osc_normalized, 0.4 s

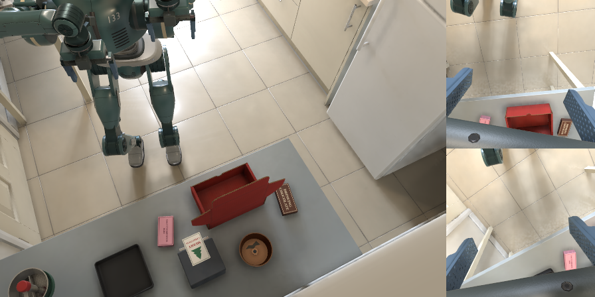R 352 13 385, 0 0 -100, 0 100 0, 110. L 248 250 422, 0 0 -100, 0 100 0, 110. Base. Camera 1063 304 1217, -46 6 -88, 10 99 2

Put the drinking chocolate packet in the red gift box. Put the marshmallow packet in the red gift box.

[0.000, 0.000, 0.000, 0.000, 0.000, 0.000, -1.00, 0.000, 0.000, 0.000, 0.000, 0.000, 0.000, -1.00, 0.297, 0.357, 0.158]
